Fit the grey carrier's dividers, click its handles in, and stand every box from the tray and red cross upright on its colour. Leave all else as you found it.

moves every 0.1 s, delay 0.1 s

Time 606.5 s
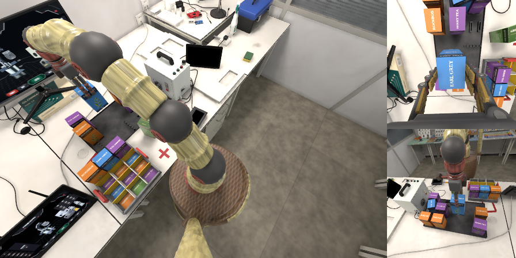C563 R362656384499600501580501440064e447560331

R521493434
R522495434
R522495434
R522495434
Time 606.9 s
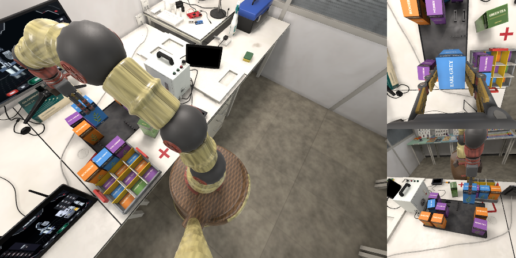C563 R370653358500600501580501440064e458546316

R522495434
R521495434
R522496434
R522496434
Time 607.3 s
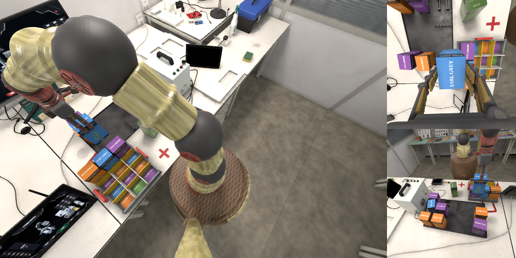C563 R380652328500600501580501440064e470536300

R522496434
R521495434
R522496434
R522500435
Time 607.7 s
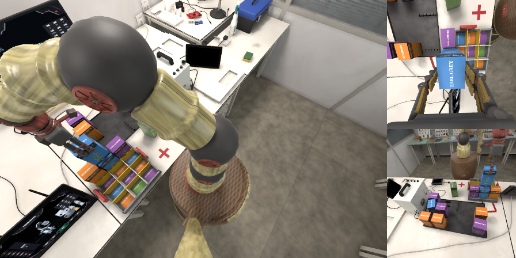C563 R388651302500600501580501440064e480532290

R522507436498500499500
R520519440
R517532446
R514546459
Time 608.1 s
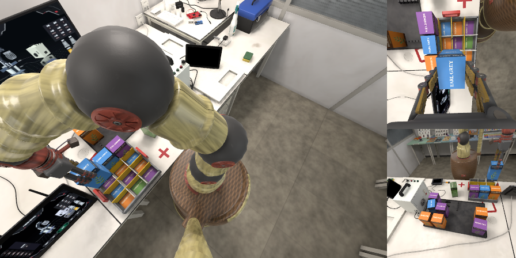C563 R395658278500600501580500440064e483531284

R510553473
R506549487
R503536496
R502518500
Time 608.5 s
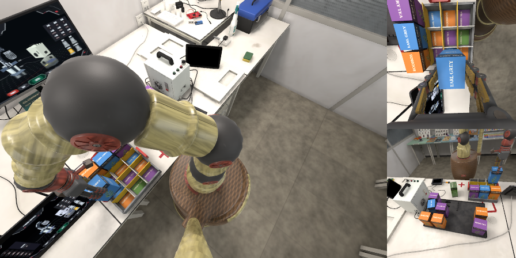C563 R398676271501600500580499440064e476536281

hold
R502498500500500501500
hold
hold
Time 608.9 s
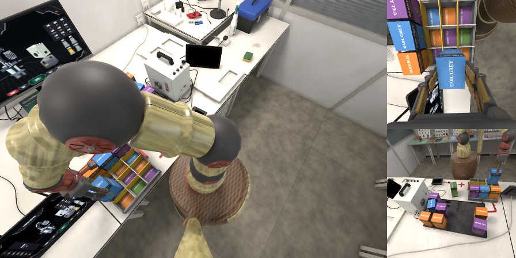C563 R398679271500600500580500440064e474537281

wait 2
R501498501
hold
R501498501
hold
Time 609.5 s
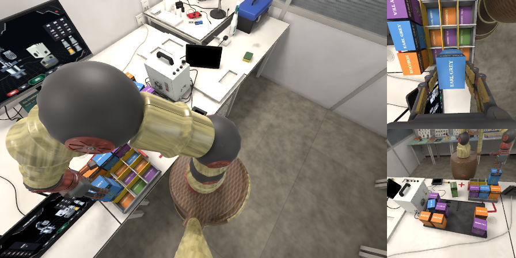C563 R398679271500600500580500440064e474537281

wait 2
R501505501
R500510502
R500511502
R500506501
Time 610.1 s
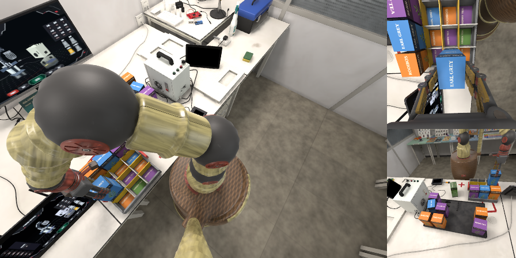C563 R398682271500600500580500440064e472538281

R502505500
R502506500
R503508501
R502509503
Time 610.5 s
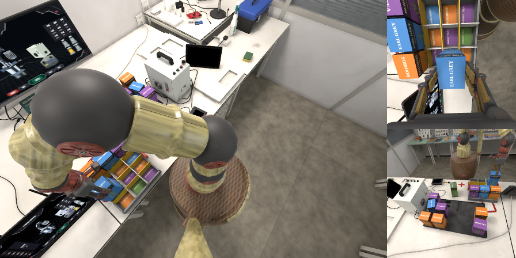C563 R398686271500600500580500440064e470540280

R502510502
R502511501
R502517500
R501522499
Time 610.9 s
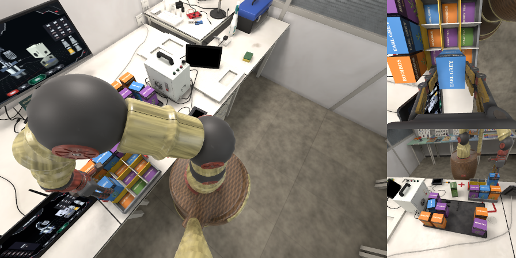C563 R398691272500600500580500440064e467542280

R501520499
R500513500
R502507501
R502503501
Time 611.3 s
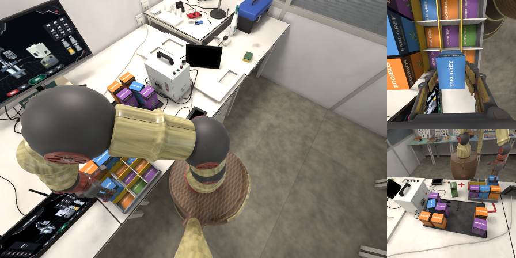C563 R398699272500600500580500440064e461546280

R502500500
hold
hold
R501498500
hold
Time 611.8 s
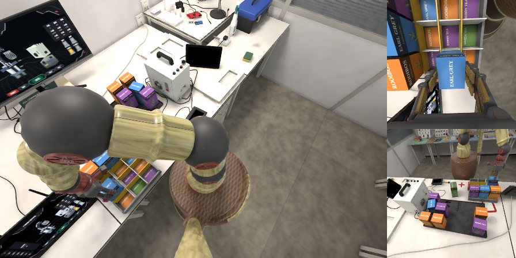C563 R398699272500600500580500440064e461546279

hold
hold
R501499501500500500510
hold
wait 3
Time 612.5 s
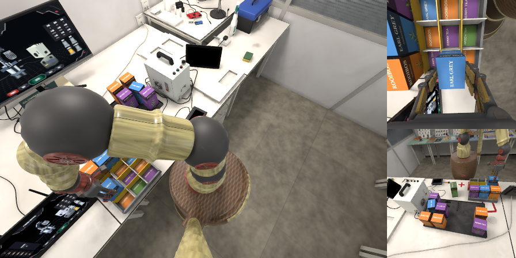C563 R398699272501600500580500440064e461546280

hold
hold
hold
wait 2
R501484500500500500517
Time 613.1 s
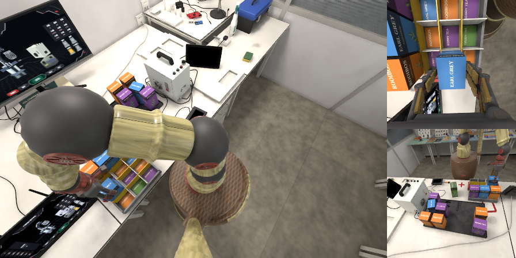C563 R398699272500600500580500440074e461547280

R500470502
R492459514
R484461528500503500500
R474470539500515500500
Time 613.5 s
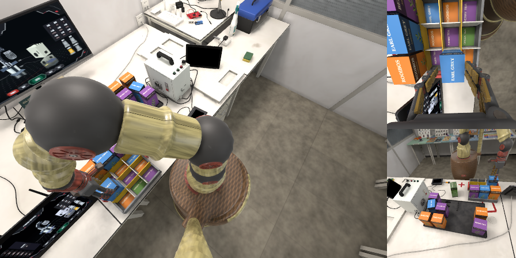C563 R397690274500600500580500440075e466542281

R471483545500528500500
R467490550500536500500
R465491554500537500500
R464492556501535500500
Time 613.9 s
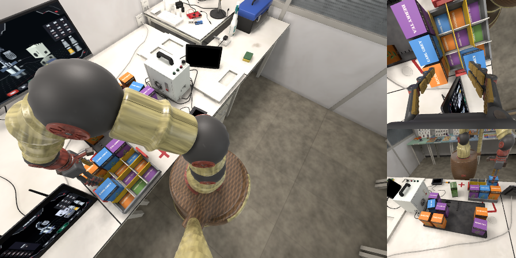C563 R383681293500600499550499414091e461543291

R464493557501532500500
R464494556501531501500
R464494556501531501500
R465494555501533501500
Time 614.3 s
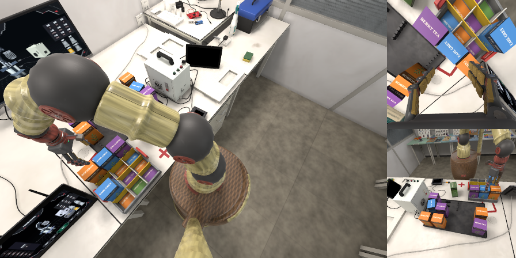C563 R369679313501600499512499401091e453548298

R466494553501535500500
R469495549501537500500
R471497545501537501500
R472500545501528501500
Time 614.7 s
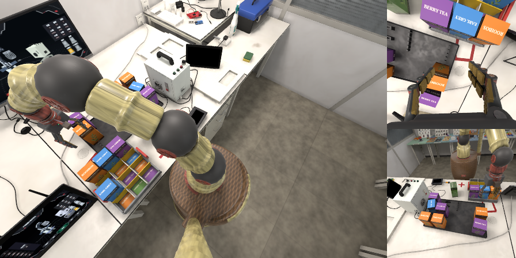C563 R355677334501600499464500407091e443557308

R472504545501516501500
R479514534
R488521520
R497515506
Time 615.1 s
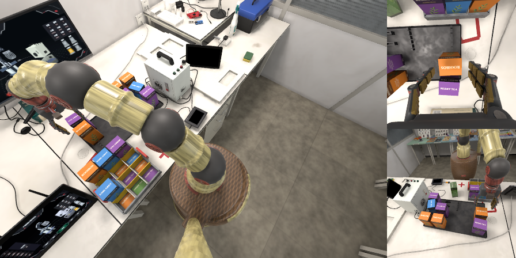C563 R344680350501600499439500420091e434569317

R500504501
R502498499
hold
hold
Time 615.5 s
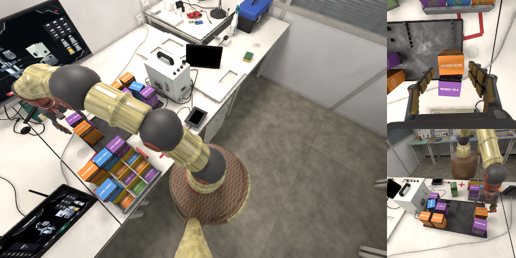C563 R342684352500600500440500420091e433571318

hold
R501509501
R502519501
R502528501
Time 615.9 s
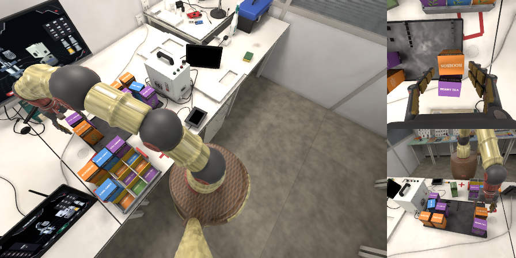C563 R342685352500600500440500420091e432572318

R501527501
R501525500
R502520500
R502511500
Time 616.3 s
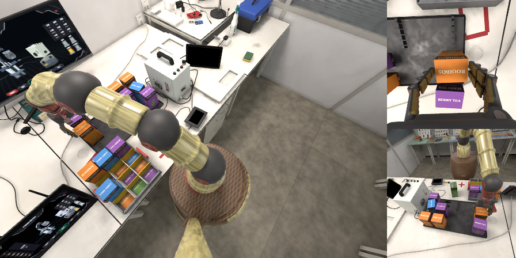C563 R342697352501600500440500420091e430578319

hold
hold
hold
hold
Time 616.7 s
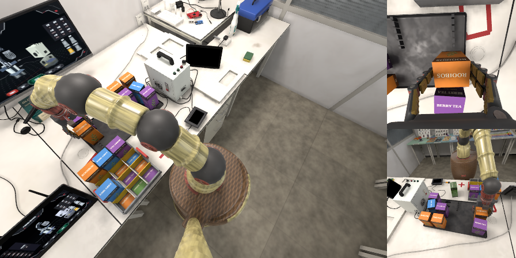C563 R342701352500600500440500420091e429579319

R501498500500500500486
R501498500
hold
hold
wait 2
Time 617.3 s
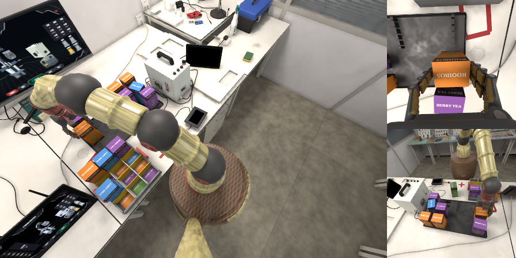C563 R342701352500600500440500420089e429580319

hold
hold
hold
hold
R502484500
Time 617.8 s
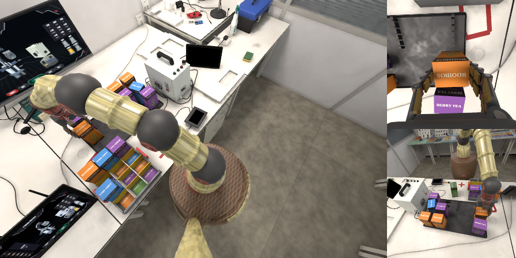C563 R342700352500600500440500420080e429580319

R502467500
R501445500
R503434498
R505428495
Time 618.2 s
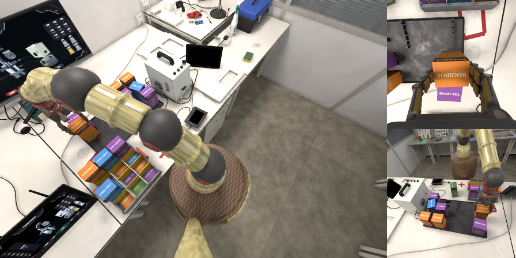C563 R343686352500600500440500420080e432573318

R509430489
R517439479
R525449467
R535466456
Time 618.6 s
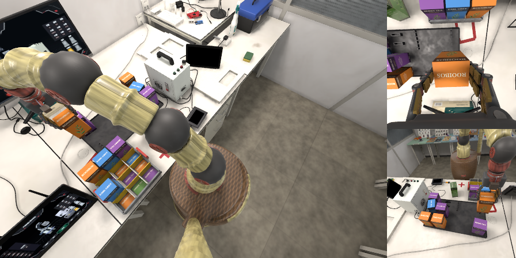C563 R347661346500600500440500420080e441559313

R541480448
R544490445
R543491445
R542491445
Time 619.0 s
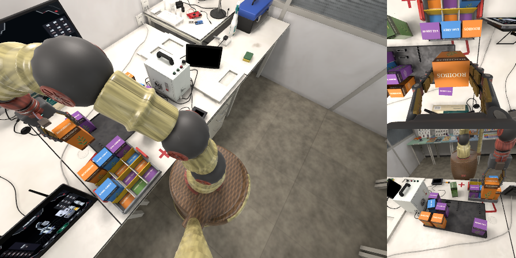C563 R363653326499600501440500420080e456544302

R543491445
R543491444
R543491444
R543491444
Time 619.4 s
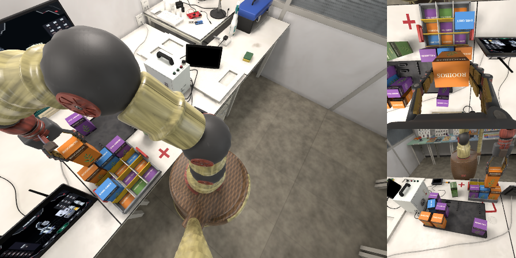C563 R382650301499600501440501420080e476533290

R543491445
R543491445
R543492445
R543495444
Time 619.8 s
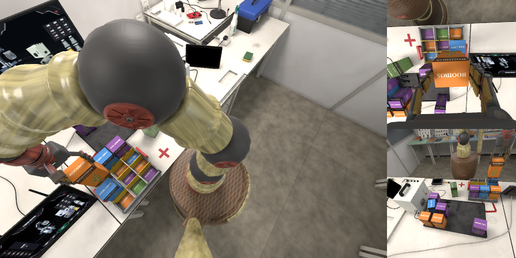C563 R396647281499600501440501420080e488529285

R541502447
R532524460
R521547475
R510562488
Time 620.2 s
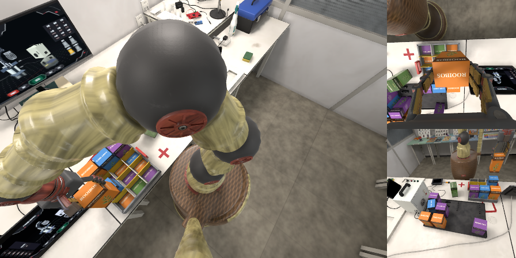C563 R410653263500600502440501420080e497528282

R503563496
R502552500499500500500
R503537501
R502517500
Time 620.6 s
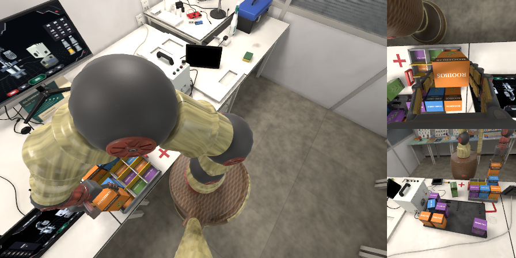C563 R412678261501600500440501420080e484534278

R502505500
hold
hold
R501505500
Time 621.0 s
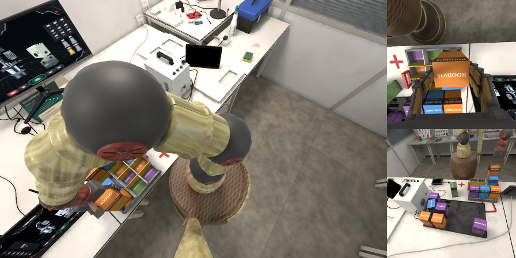C563 R412680261500600500440500420080e482535278

R501510500
R501511500
R500506500
R501505500
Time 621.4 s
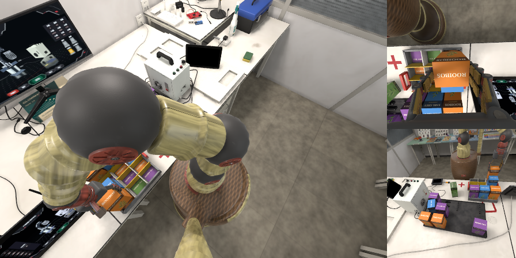C563 R412684261501600500440501420080e480536277

R502506500
R502509502
R501509503
R501510503
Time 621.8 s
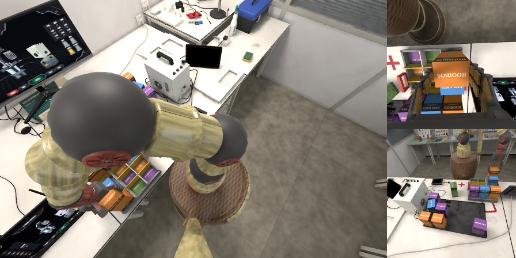C563 R412688261500600500440500420080e477538277

R502511502
R502517500
R501521499
R501520499
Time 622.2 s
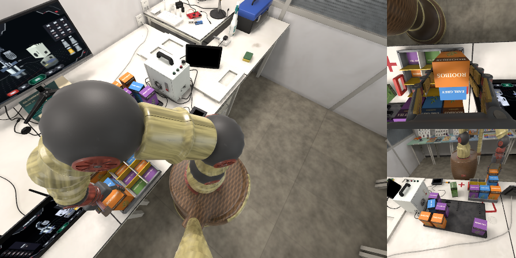C563 R412694261501600500440501420080e473540276

R501514499
R502507500
R502502500
hold
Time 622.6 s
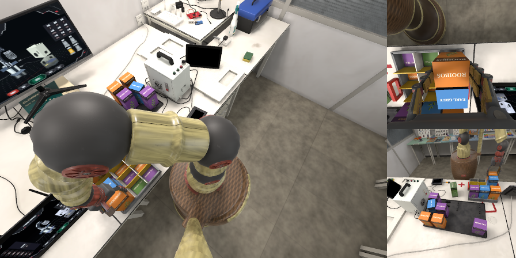C563 R412700261500600500440500420080e469544275

R501500500
hold
hold
R501498500
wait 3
R501499501500500500511
hold
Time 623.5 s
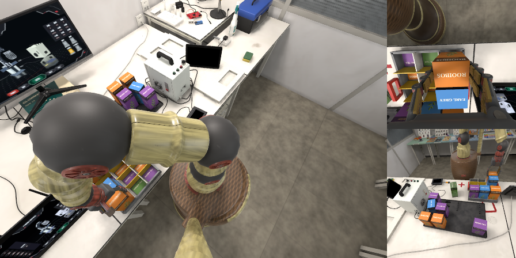C563 R412700261501600500440501420080e468544275

hold
hold
R502498500
hold
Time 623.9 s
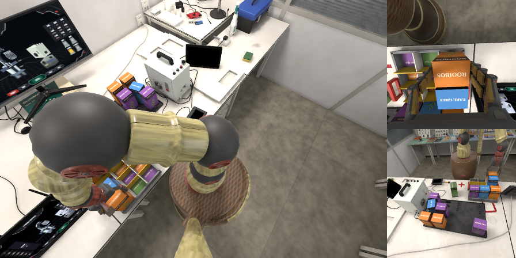C563 R412700261501600500440501420092e468544275

hold
hold
R501484500500500500483
R501468501
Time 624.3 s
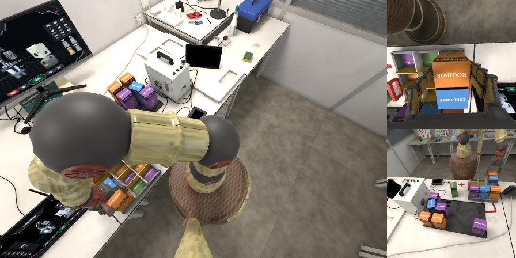C563 R412700261501600500440501420091e469544275

R501449502
R504440507
R505440520500500500500
R507449535500499500500
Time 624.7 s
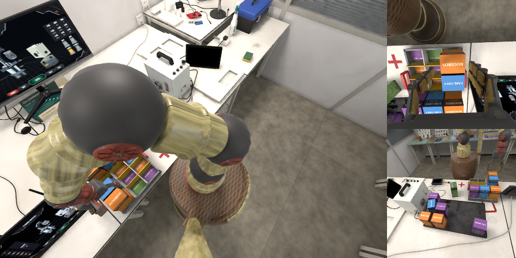C563 R412679263500600500440500420092e481536278

R510471551500496499500
R512490562501493499500
R514502568502493499500
R514503568502493500500
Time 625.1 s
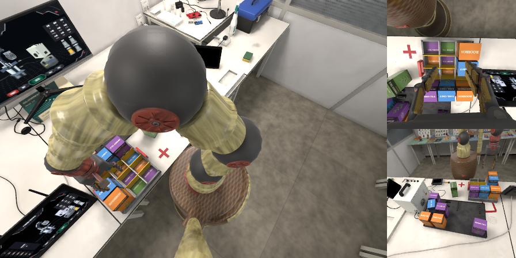C563 R416670287500600499447499416075e494530286

R515503568502494500500
R515503568502494499500
R515503568502494499500
R514504568502494500500
